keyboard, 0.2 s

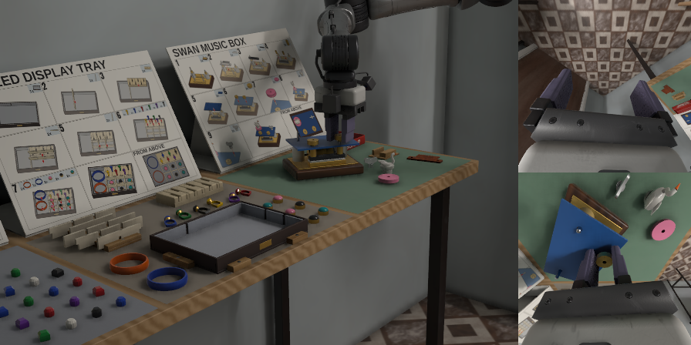R 158 393 1548, 0 100 0, 84 0 -54, 24. L 698 247 1419, 0 100 0, -99 0 14, 94. Base. Camera 479, -1 29 96, 100 3 0

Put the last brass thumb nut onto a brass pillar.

R> f1 x24
